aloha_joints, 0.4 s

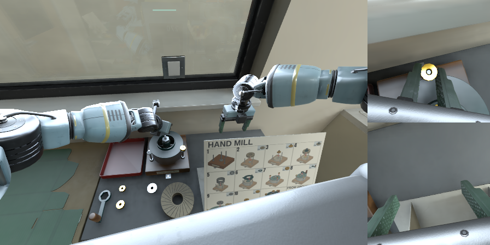R joints 112 48 -121 93 -82 68 -132, 485 -320 961, -2 -1 -100, -12 -99 1, 97. L joints 97 9 -114 75 60 -37 54, 594 -29 919, 51 -32 -80, -54 -84 0, 23. Torso joints 506. Base. Head -12 45. Camera 108 -17 1434, 69 -15 -71, -21 -98 0
[1.685, 0.165, -1.998, 1.305, 1.050, -0.649, 0.946, 0.21, 1.961, 0.839, -2.119, 1.619, -1.437, 1.195, -2.310, 0.88, 0.506, 0.000, 0.000, 0.000, -0.210, 0.785]

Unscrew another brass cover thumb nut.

[1.638, 0.123, -1.928, 1.299, 0.901, -0.844, 1.232, 0.12, 1.959, 0.838, -2.120, 1.618, -1.436, 1.194, -2.311, 0.88, 0.507, 0.000, 0.000, 0.000, -0.208, 0.785]
